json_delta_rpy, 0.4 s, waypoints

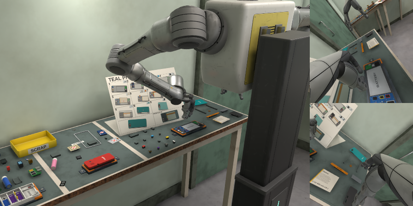R 370 -467 131, 0 0 -100, 100 -3 0, 104, tips 9 -10 133, 25 112 135, 7 113 135, -11 113 131. L 430 -176 54, -1 0 -100, -22 98 0, 1, tips 18 -38 121, 19 -63 122, 7 -47 80, -11 -44 71. Base. Camera -518 901 697, 69 -62 -37, -66 -75 2

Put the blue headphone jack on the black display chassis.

{"right": {"position": {"x": -0.1, "y": -0.3, "z": -0.2}, "index": {"index_x": 0.0, "index_y": -0.1, "index_z": 0.0}, "middle": {"middle_x": 0.0, "middle_y": -0.1, "middle_z": 0.0}, "ring": {"ring_x": 0.0, "ring_y": -0.1, "ring_z": 0.0}}, "left": {"position": {"x": 7.2, "y": 82.6, "z": -2.4}, "rotation": {"roll": 0.2, "pitch": 0.0, "yaw": 26.3}, "grip": 0.04, "thumb": {"thumb_x": -1.1, "thumb_y": 2.0, "thumb_z": 1.7}, "index": {"index_x": -0.9, "index_y": -3.0, "index_z": 2.0}, "middle": {"middle_x": 0.0, "middle_y": -0.1, "middle_z": 0.8}, "ring": {"ring_x": 0.0, "ring_y": 0.0, "ring_z": 0.4}}, "base": {"forward": 0.1, "left": 0.0, "turn_left": 0.0}}
